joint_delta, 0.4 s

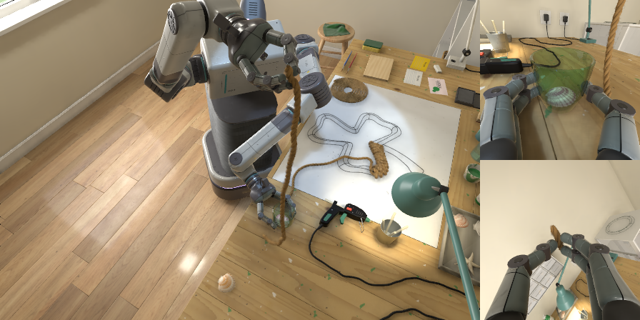R joints 143 17 -50 43 -124 52 -39, 881 -132 653, 97 25 0, 19 -73 -66, 4, tips 0 -12 147, 12 9 147, -12 8 147. L joints 125 -11 -116 67 -149 88 21, 816 -64 29, 93 34 -17, 34 -94 0, 62, tips 0 42 146, 12 -39 146, -12 -36 146. Torso joints 52. Camera 1262 -301 945, -62 14 -77, 26 96 -4

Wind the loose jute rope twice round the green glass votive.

R500500500500500500500496t500508497i500493498m500494498 L500500500500500500500485t500483498i500513498m500514498
